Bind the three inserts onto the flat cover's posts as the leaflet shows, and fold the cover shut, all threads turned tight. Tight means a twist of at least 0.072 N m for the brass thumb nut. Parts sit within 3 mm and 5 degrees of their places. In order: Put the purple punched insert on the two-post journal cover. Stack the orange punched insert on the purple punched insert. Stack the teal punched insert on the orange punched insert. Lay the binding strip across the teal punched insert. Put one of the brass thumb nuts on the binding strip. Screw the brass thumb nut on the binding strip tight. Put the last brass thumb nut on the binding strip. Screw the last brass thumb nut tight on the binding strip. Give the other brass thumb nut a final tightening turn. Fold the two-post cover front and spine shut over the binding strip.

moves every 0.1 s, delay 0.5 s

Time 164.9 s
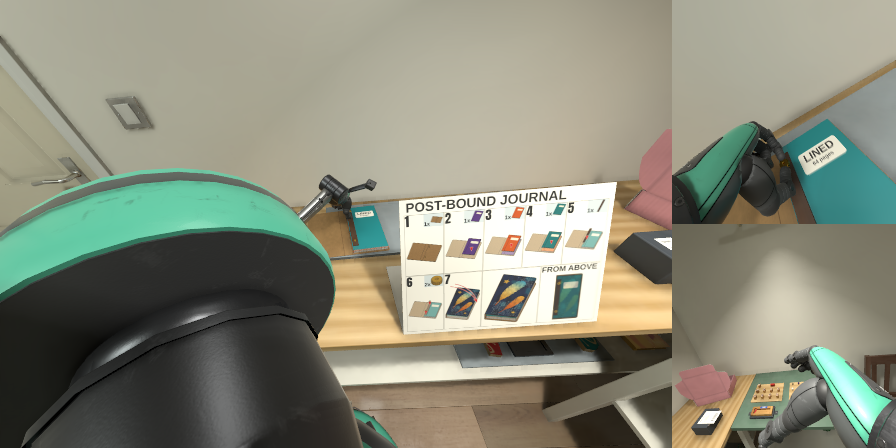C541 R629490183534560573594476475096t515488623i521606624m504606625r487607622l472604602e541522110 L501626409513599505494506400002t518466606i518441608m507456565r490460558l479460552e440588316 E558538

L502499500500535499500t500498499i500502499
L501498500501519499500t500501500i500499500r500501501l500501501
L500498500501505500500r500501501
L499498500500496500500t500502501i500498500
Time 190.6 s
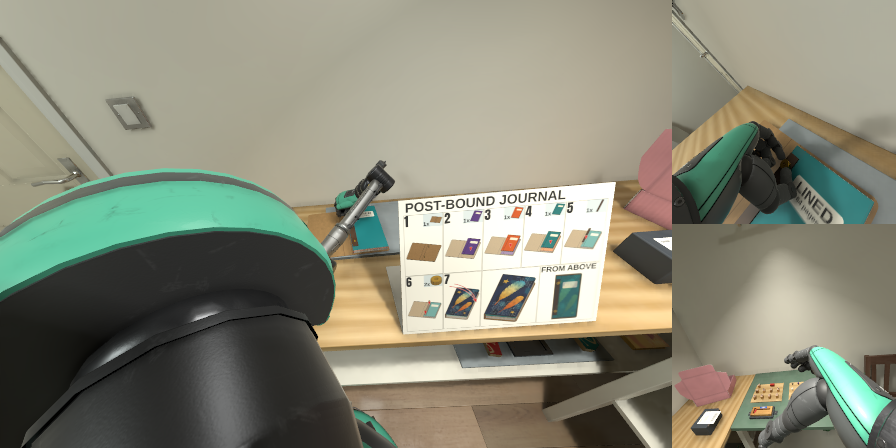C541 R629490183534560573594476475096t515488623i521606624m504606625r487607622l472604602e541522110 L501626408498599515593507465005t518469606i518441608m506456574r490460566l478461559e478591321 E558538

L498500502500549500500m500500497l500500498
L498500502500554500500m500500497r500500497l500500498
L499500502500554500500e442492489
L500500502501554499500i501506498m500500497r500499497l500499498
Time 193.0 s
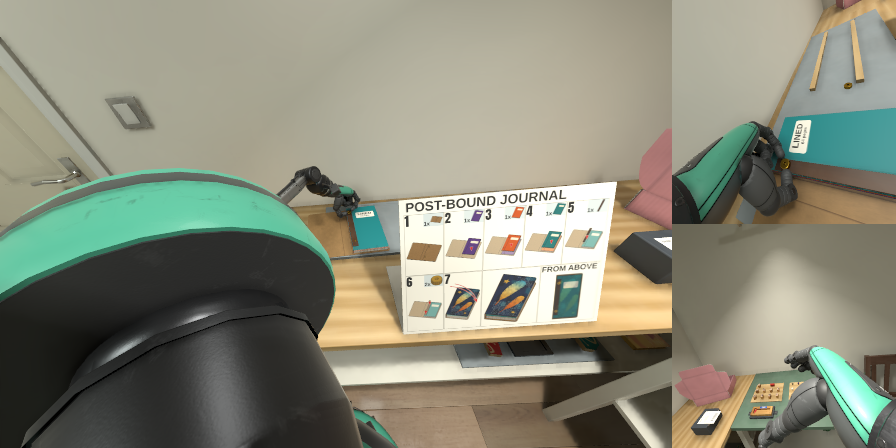C541 R629490183534560573594476475096t515488623i521606624m504606625r487607622l472604602e541522110 L501626408514599495436505423009t518471606i518436608m507457567r490459560l478459554e436581320 E558538

L502499499500445501500l500500501
L502500499500445501500r500501501e558502515
L502500499499445501500r500501501
L502499499499455502500
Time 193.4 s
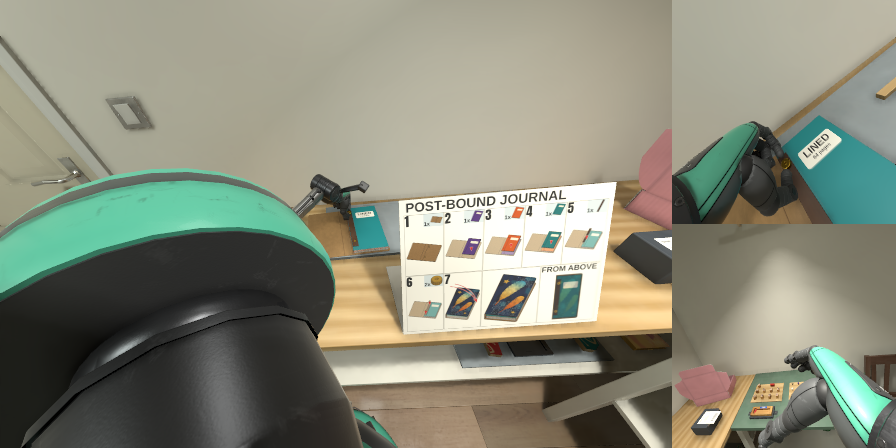C541 R629490183534560573594476475096t515488623i521606624m504606625r487607622l472604602e541522110 L501626408514599507505506400009t518471606i518436608m507456573r490459564l478461558e445592314 E558538

L502500499499473502500
L501501499500488501500
L500500500500496500500
hold
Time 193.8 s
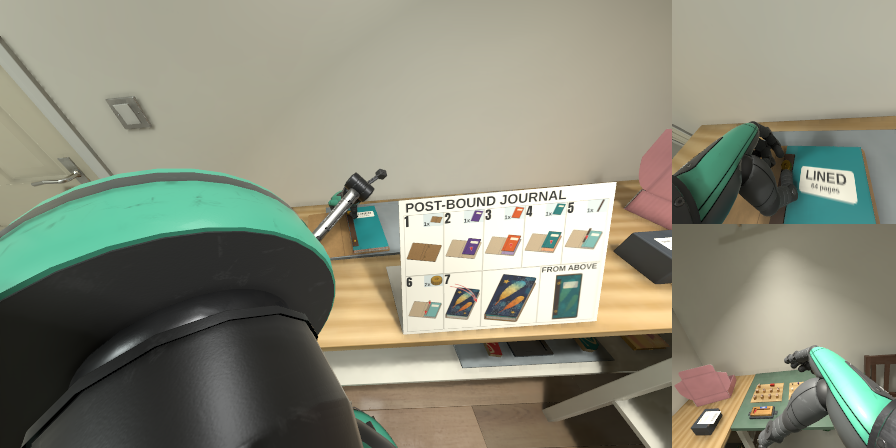C541 R629490183534560573594476475096t515488623i521606624m504606625r487607622l472604602e541522110 L501626408507599514568506427010t518471606i518436608m507456574r490459565l478461559e462595317 E558538

hold
hold
L500500500500499500500t500495500i501505500
L499500499
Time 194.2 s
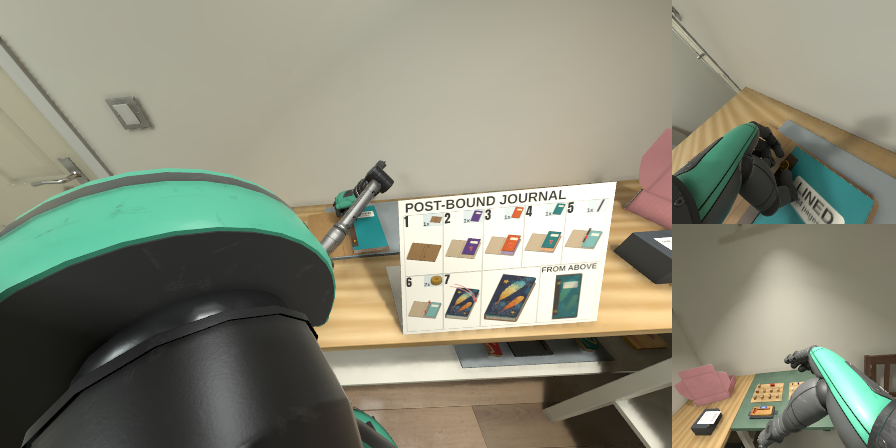C541 R629490183534560573594476475096t515488623i521606624m504606625r487607622l472604602e541522110 L501626408499599516593507464010t518471606i518436608m507456574r490460566l478461559e478591321 E558538

hold
Lt499502500i500505500
Li500505500
L499501500500501500500t500502500i499500500
L500502500500504500500t501494497i501504497m500500499r500500499l501500499
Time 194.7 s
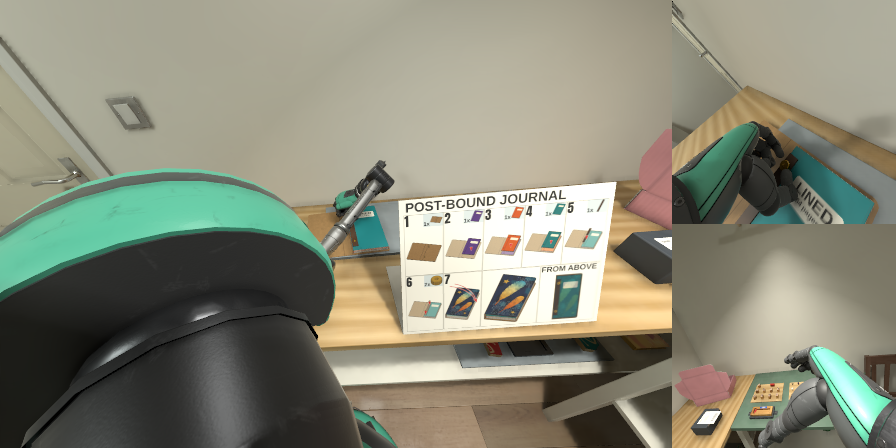C541 R629490183534560573594476475096t515488623i521606624m504606625r487607622l472604602e541522110 L501626408499599515594507465007t518469606i518438608m507456574r490460566l478461559e478591322 E558538

L500502500500507500500t501486494i502509493m500500497r500500497l501500497
L500502501500511501500t502483492i503514491
L499501501500515500500m500500497r500500497
L499502501500518500500t501484492i503516491m500500497r500500497l501500498
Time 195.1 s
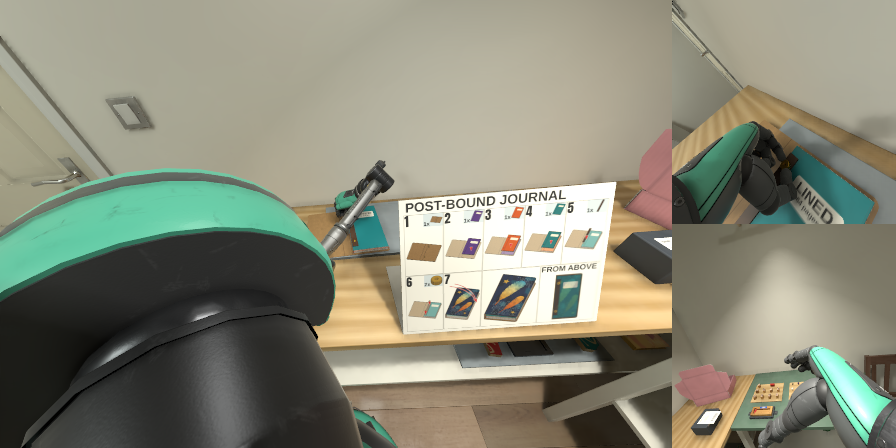C541 R629490183534560573594476475096t515488623i521606624m504606625r487607622l472604602e541522110 L501626408499599515593507465005t518470606i518443608m507456574r490460566l478461559e478591321 E558538

L499502501500519500500m500500497l501500498
L499502501500519500500m500500497r500500497l500500498
L499503502500519500500m500500497r500500497l500500498
L499503502500519500500
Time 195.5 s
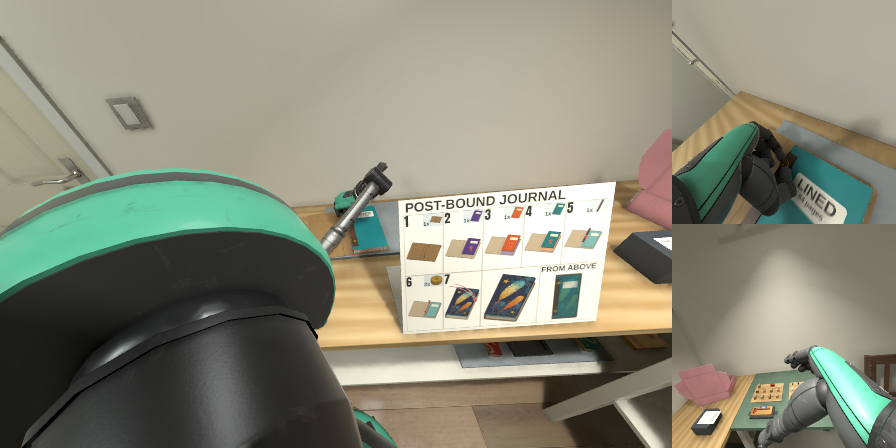C541 R629490183534560573594476475096t515488623i521606624m504606625r487607622l472604602e541523110 L501626408500599515589507454003t518467606i518442607m507456571r490460563l479461557e475592321 E558538

L499502501500519500500m500500497r500499497l500499498
L500502501500519500500
L500502501500520500500
L500502501500520500500i503516489m500499498r499499499l500499499
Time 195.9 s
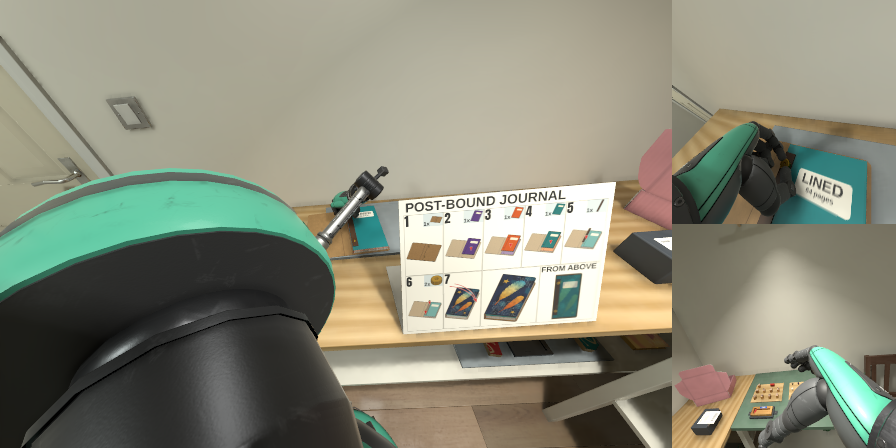C541 R629490183534560573594476475096t515488623i521606624m504606625r487607622l472604602e541523110 L501626408505599514571507430002t518467606i519442608m507456567r490460560l479461554e464595317 E558538

L500502501500519500500
L500502501500519500500
L500503501501519500500t502484491r500498499l500499499
L500502501501519500500
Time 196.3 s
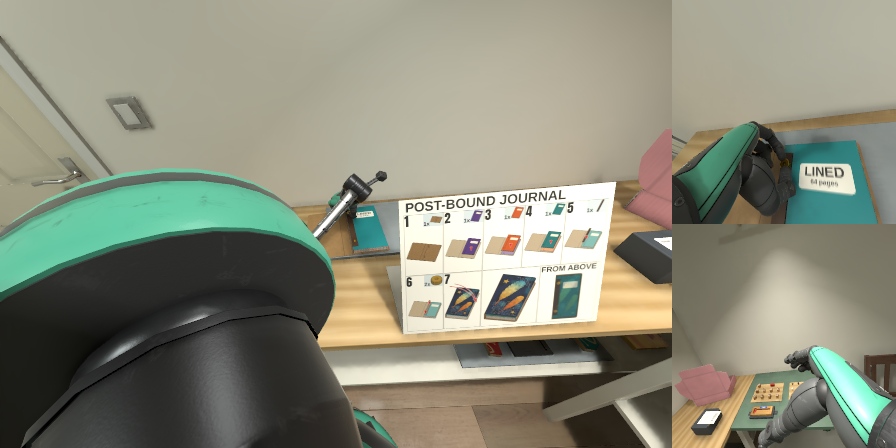C541 R629490183534560573594476475096t515488623i521606624m504606625r487607622l472604602e541523110 L501626408509599512549506413002t518466606i519442608m507456564r491459557l479460552e456595315 E558538

L500502501500519500500
L500503501500520500500
L500503501500520500500
L501502501500519500500
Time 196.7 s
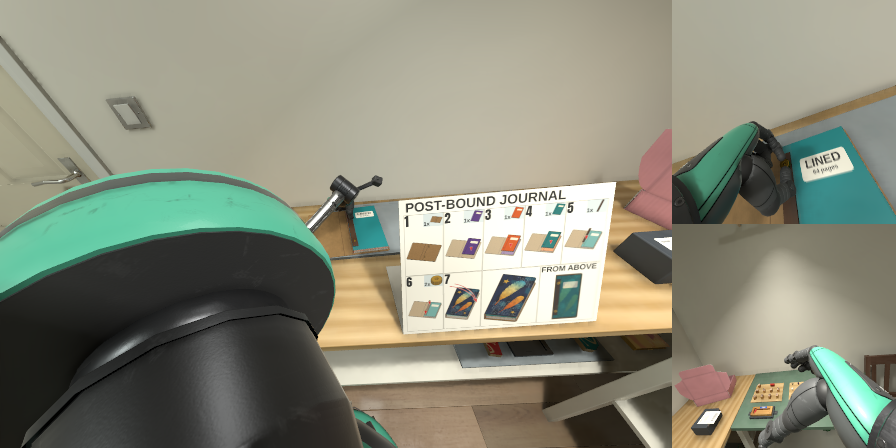C541 R629490183534560573594476475096t515488623i521606624m504606625r487607622l472604602e541523110 L501626409511599510526506404003t518467606i518442608m507455563r490459557l478459552e451594314 E558538

L501502501500519500500
L501502500500519500500
L501503500500519500500
L501502500500520500500
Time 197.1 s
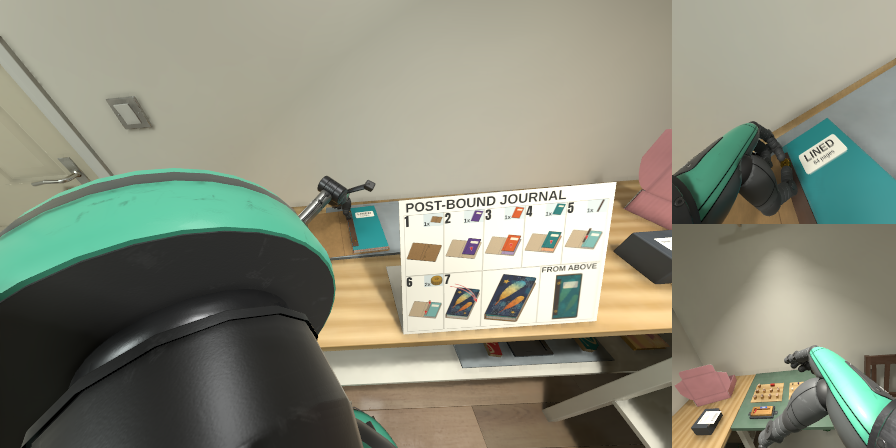C541 R629490183534560573594476475096t515488623i521606624m504606625r487607622l472604602e541523110 L501627409514599506495507400003t520467606i518442608m507455563r490457556l478458551e442590314 E558538

L501502500500520500500
L501502500500519499500
L501503500500519499500t498484491
L502503500501519500500
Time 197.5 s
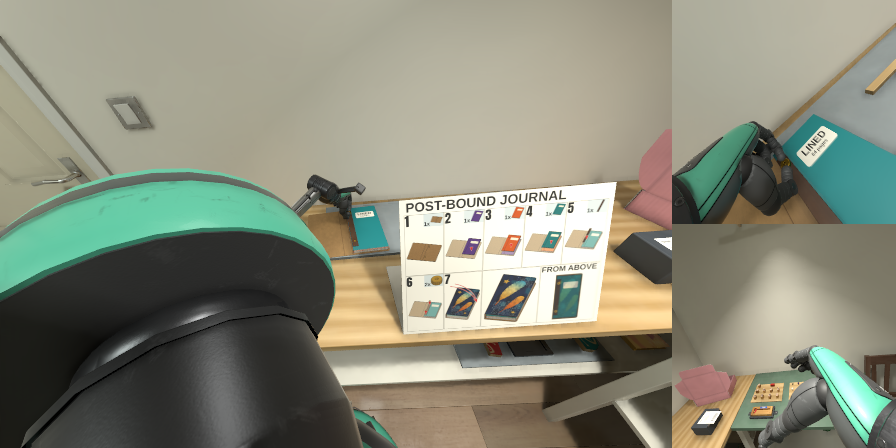C541 R629490183534560573594476475096t515488623i521606624m504606625r487607622l472604602e541523110 L501627409515599502469506405003t520467606i518442608m507455563r490457556l478458551e438586316 E558538

L502502499500519500500
L502503499500520500500
L501503499500520500500
L501502499500519500500
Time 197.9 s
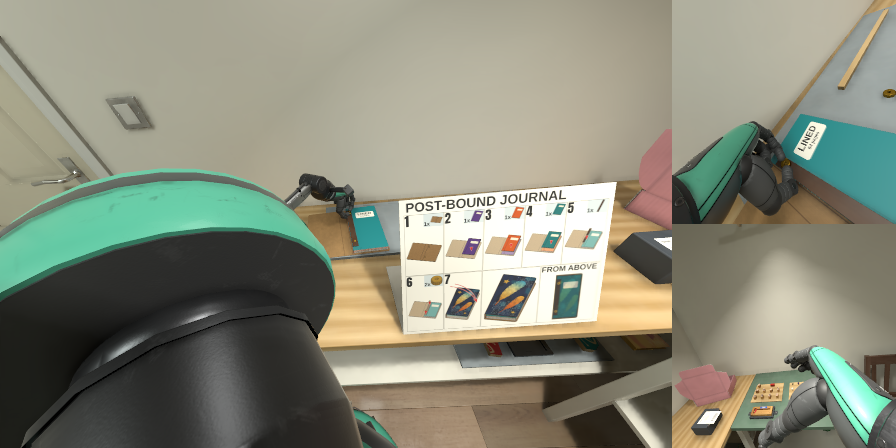C541 R629490183534560573594476475096t515488623i521606624m504606625r487607622l472604602e541523110 L501627409515599498447506416003t521467606i518442608m507455563r490457556l478458551e436583319 E558538

L501503499500519500500
L501503499500520500500
L501503499500520500500
L501503499500515500500t497485492i504517489
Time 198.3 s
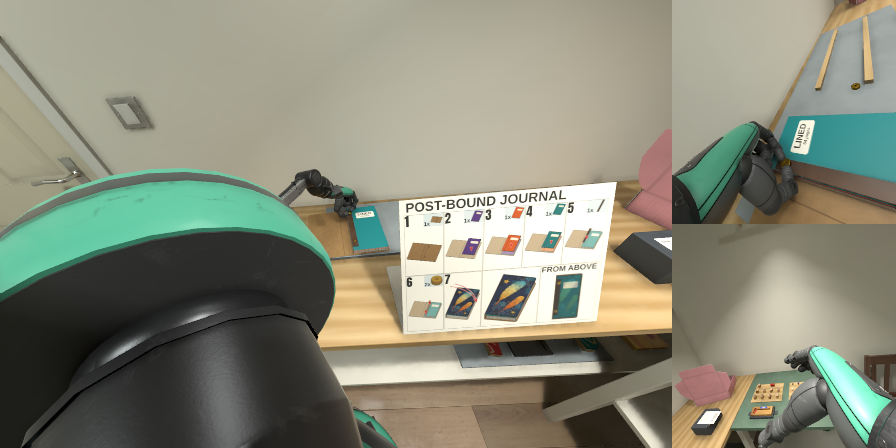C541 R629490183534560573594476475096t515488623i521606624m504606625r487607622l472604602e541523110 L502627409514599494426507434003t521466606i518442608m507455563r490457556l478458551e437579323 E558538

L501503499500508500500
hold
hold
L500502499t498488494i503513492
